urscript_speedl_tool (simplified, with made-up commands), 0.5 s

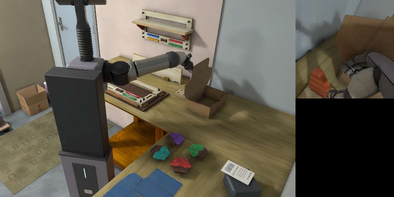R 351 745 1452, 27 91 31, 76 0 -65, 43, tips 13 11 104, 18 67 105, 3 67 105, -10 68 102. Base. Camera 1728, 0 53 85, 100 -1 0

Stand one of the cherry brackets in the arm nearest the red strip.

speedl(in_tool([0.000, -0.003, 0.048, 0.01, 0.00, -0.02]), a=5)
rq_move(162)
set_thumb([0.000, 0.013, 0.000])
set_index([0.000, -0.017, 0.000])
set_middle([0.000, -0.016, 0.000])
set_ring([0.000, -0.016, 0.000])
set_base([0.000, 0.000, 0.000])
